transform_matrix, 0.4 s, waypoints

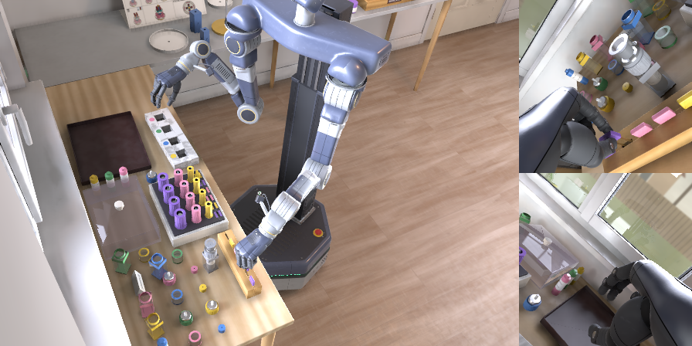R 346 -349 237, 43 -4 -90, 90 -9 43, 42, tips 15 18 124, 24 75 126, 6 75 125, -10 40 66, -22 39 60. L 589 265 96, 15 13 -98, -93 36 -9, 0, tips 15 -37 124, 16 -54 125, 7 -44 70, -10 -40 62, -21 -40 56. Base. Camera 1263 762 1442, -55 -39 -74, -64 77 7
right matrix: 0.097 0.897 0.432 0.346 0.995 -0.091 -0.035 -0.349 0.008 0.433 -0.901 0.237; gripper: 0.042; thumb: 0.015 0.018 0.124; index: 0.024 0.075 0.126; middle: 0.006 0.075 0.125; ring: -0.010 0.040 0.066; little: -0.022 0.039 0.060
left matrix: -0.343 -0.927 0.148 0.589 -0.923 0.362 0.128 0.265 -0.172 -0.093 -0.981 0.096; gripper: 0.000; thumb: 0.015 -0.037 0.124; index: 0.016 -0.054 0.125; middle: 0.007 -0.044 0.070; ring: -0.010 -0.040 0.062; little: -0.021 -0.040 0.056
base: 0.000 0.000 0.000

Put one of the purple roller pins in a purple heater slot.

right matrix: 0.097 0.897 0.432 0.347 0.995 -0.091 -0.035 -0.349 0.008 0.433 -0.901 0.237; little: -0.021 0.039 0.060
left matrix: -0.343 -0.927 0.152 0.568 -0.924 0.362 0.121 0.222 -0.167 -0.099 -0.981 0.155; thumb: 0.016 -0.049 0.120; index: 0.018 -0.043 0.121; middle: 0.007 -0.044 0.066; ring: -0.010 -0.041 0.058; little: -0.021 -0.040 0.054
